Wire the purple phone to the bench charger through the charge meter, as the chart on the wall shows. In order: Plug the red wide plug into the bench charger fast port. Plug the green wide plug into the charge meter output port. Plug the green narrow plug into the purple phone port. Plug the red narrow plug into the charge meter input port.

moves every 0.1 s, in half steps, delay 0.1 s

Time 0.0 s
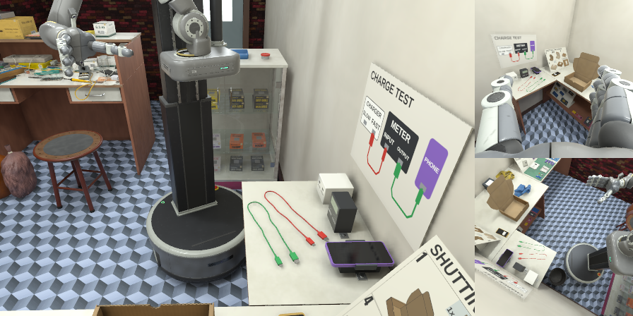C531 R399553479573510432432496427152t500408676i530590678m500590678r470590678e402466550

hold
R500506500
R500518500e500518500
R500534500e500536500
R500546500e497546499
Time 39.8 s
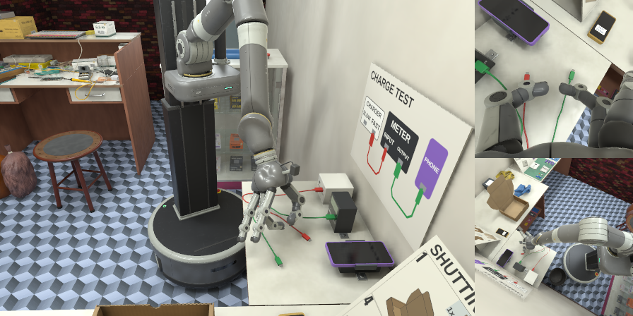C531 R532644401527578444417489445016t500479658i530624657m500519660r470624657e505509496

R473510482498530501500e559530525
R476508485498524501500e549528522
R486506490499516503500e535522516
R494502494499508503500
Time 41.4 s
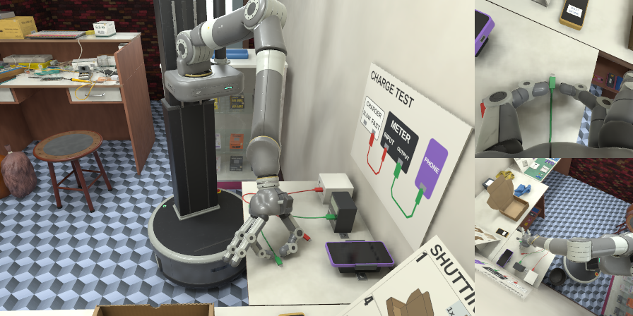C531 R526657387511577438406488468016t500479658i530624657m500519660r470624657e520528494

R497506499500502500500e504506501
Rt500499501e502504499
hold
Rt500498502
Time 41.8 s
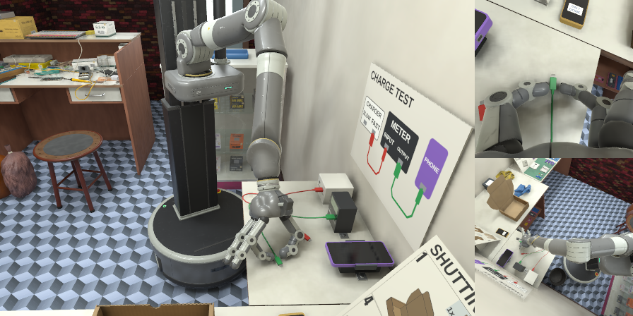C531 R526658387511577437406488468016t500480657i530624657m500519660r470624657e520529494

hold
Rt500502502m500495500
Rt500503501
Rt500504501m500495500
Rm500495500
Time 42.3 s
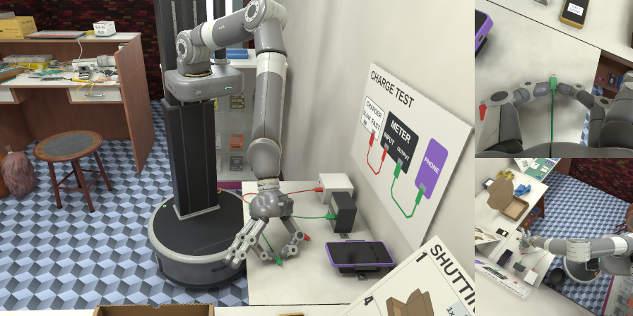C531 R527658387511577437406488468010t500482657i530624657m500515660r470624657e520529494

Rt500503501m500495500
Rt500500501m500495500
Rt500503498i500498502m500492495r500497503
Rt500509494i500494505m500483488r500495505
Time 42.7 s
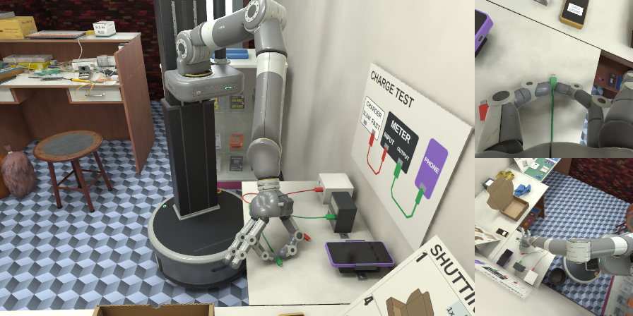C531 R526658387511577437406488468005t500483658i530624657m500512661r470624657e520529494

Rt500514491i500493506m500477483r500493506
Ri500492506m500478484r500492506
Rt500515492i500492506m500476484r500492506
Ri500492506r500492506
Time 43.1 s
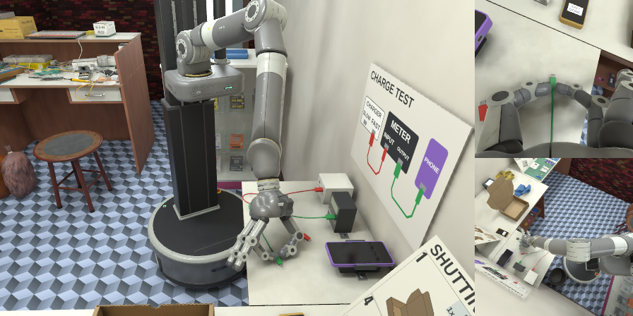C531 R526658387511577437406488469005t500483657i530616664m500512660r470616664e520529494

Ri500492505r500492505
R497502499i500492505r500492505
R497488499i500492505r500492505
R500472500500498500500t500515491i500492504r500492505
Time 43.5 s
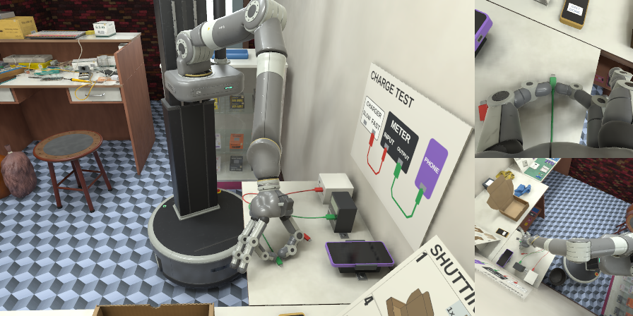C531 R526658387511577438406488468005t500484658i530606671m500512661r470607670e520529494

R504464499499492498500t500514491i500494503m500478485r500492504
R506470498502484499500t500511493i500494503m500483489r500494503
R509476497504474499500t500508495i500494503m500487492r500495502
R511476494504468499500t500509494i500495502m500485491r500496502
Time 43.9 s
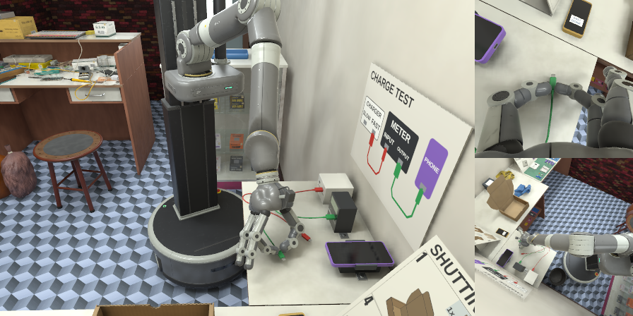C531 R528651387517578439409488460004t500483658i530598675m500511661r470598675e515523493

R511478496504468499500t500511493m500483489r500497501e401470457
R513480496504468499500t500512492m500481487e390476454
R511482496503472497500t500514491m500478485e391486458
R509484495501478497500t500515490m500476484
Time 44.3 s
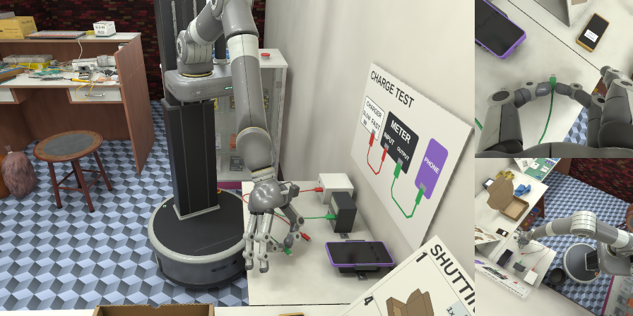C531 R531647386530579446421490440004t500483658i530594677m500511661r470594677e496516485

R508488497501482497500e426500474
R508490497501482497500e455502483
R505492496503482497500
R509492497504474499500
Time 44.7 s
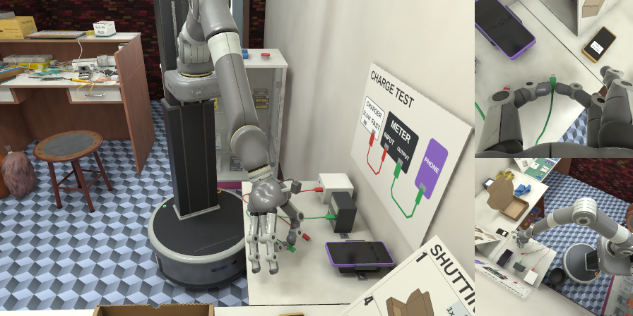C531 R532644385538579452430491429004t500483658i530594677m500511661r470594676e481516480

R513490496504466499500t500514491m500478485
R515492493504464499500
R513498494504462499500t500515490m500477484
R515502495504462499500
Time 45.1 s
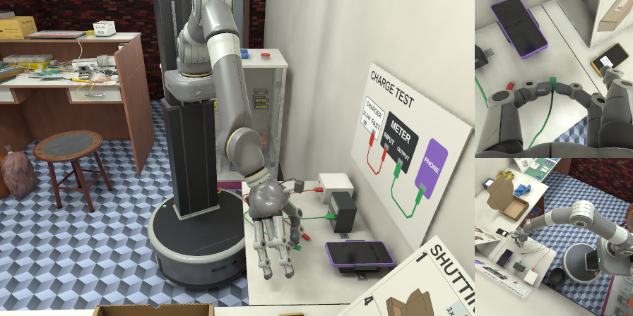C531 R535642384549580465449493414004t500483658i530594677m500511661r470594676e484519479

R515504493504462499500
R516508492504462499500
R516510492504464499500
R515510493503466497500
